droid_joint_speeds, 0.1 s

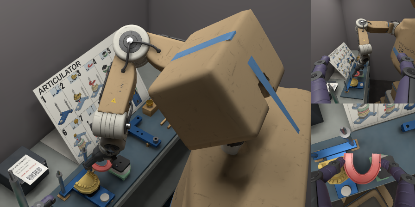R joints 102 3 -128 107 -71 -18 -42, 408 -196 101, 36 -26 -90, -57 -82 0, 65, tips 0 -42 146, 0 39 147. L joints 63 49 -15 97 -77 51 154, 359 184 503, -12 -99 -7, -99 12 -2, 126, tips 0 75 146, 0 -74 147. Torso joints 530. Base. Camera -2 473 1065, 24 -69 -68, -94 -33 1

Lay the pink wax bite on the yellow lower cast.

[0.01, -0.18, 0.06, -0.25, 0.32, -0.08, -0.95, 0.61, 0.000, 0.000, 0.000, 0.000, 0.000, 0.000, 0.00, 0.00, 0.00, 0.00, 0.00, 0.00, 0.00, 0.00, 0.000, 0.000, 0.000, 0.000, 0.000, 0.000, 0.000, 0.000, 0.000, 0.00]
